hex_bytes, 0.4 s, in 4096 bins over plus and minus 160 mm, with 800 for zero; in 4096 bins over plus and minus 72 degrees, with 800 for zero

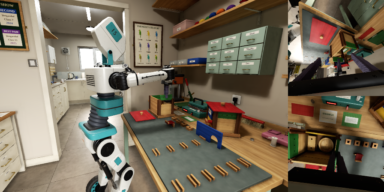R 206 248 1180, 0 100 0, 33 0 -94, 8. L -52 145 1364, 59 68 -43, 59 0 81, 128. Base. Camera 1240, 0 20 98, 100 0 0

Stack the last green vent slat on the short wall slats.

8017FD819800800800FFF800800800800800800000800800800
